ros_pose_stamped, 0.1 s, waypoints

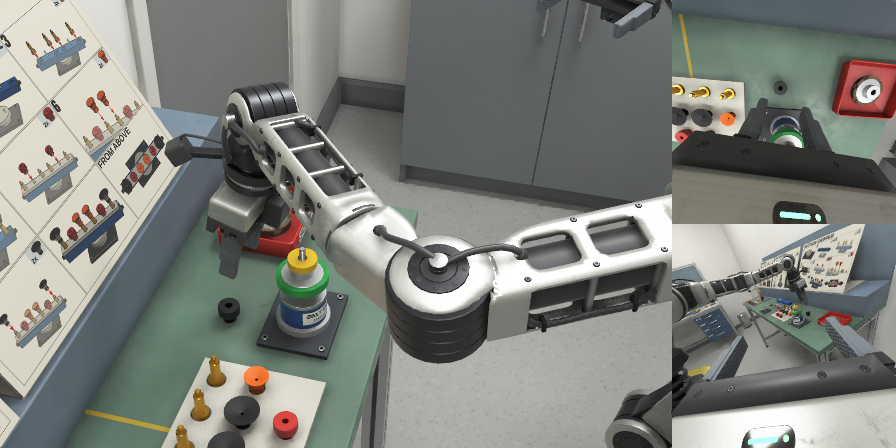R 377 -181 261, 18 98 -7, 98 -18 -6, 110. L 560 340 113, 19 4 -98, 22 -98 0, 46. Base. Camera 34 909 807, 43 -63 -65, -82 -57 1
right_pose: {position: {x: 0.3775, y: -0.1807, z: 0.2612}, orientation: {x: -0.574, y: -0.453, z: -0.511, w: 0.452}}
right_gripper: {position: 0.1100}
left_pose: {position: {x: 0.5596, y: 0.3401, z: 0.1133}, orientation: {x: -0.989, y: -0.109, z: -0.098, w: 0.009}}
left_gripper: {position: 0.0457}
base: {forward: 0.0000, left: 0.0000, turn_left: 0.000}

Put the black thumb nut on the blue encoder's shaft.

right_pose: {position: {x: 0.3774, y: -0.1813, z: 0.2615}, orientation: {x: -0.574, y: -0.453, z: -0.510, w: 0.452}}
left_pose: {position: {x: 0.5745, y: 0.3489, z: 0.0849}, orientation: {x: -0.992, y: -0.117, z: -0.036, w: 0.003}}
base: {forward: 0.0005, left: 0.0000, turn_left: -0.001}
